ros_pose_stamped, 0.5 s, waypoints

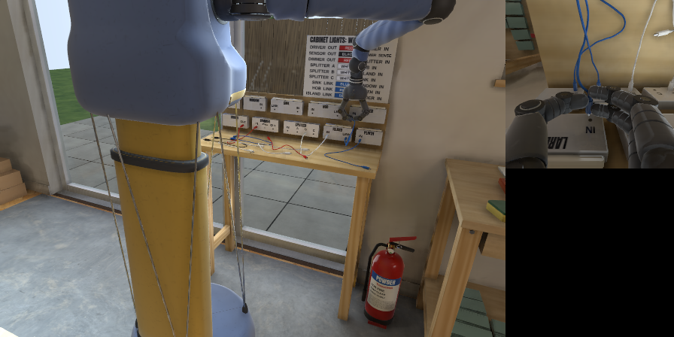R 697 -515 1004, 15 -1 -99, 10 99 0, 1, tips 0 -13 158, 15 7 161, -15 13 160. Camera -963 -661 1377, 86 34 -37, 38 -93 1
pose: {position: {x: 0.6967, y: -0.5153, z: 1.0042}, orientation: {x: 0.052, y: 0.996, z: -0.002, w: 0.075}}
gripper: {position: 0.0008}
thumb: {thumb_x: 0.0000, thumb_y: -0.0135, thumb_z: 0.1583}
index: {index_x: 0.0152, index_y: 0.0071, index_z: 0.1606}
middle: {middle_x: -0.0152, middle_y: 0.0125, middle_z: 0.1602}

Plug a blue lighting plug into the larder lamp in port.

pose: {position: {x: 0.6993, y: -0.5143, z: 1.0052}, orientation: {x: 0.032, y: 0.997, z: 0.002, w: 0.068}}
gripper: {position: 0.0000}
thumb: {thumb_x: 0.0000, thumb_y: -0.0033, thumb_z: 0.1529}
index: {index_x: 0.0152, index_y: -0.0034, index_z: 0.1546}
middle: {middle_x: -0.0152, middle_y: 0.0026, middle_z: 0.1552}
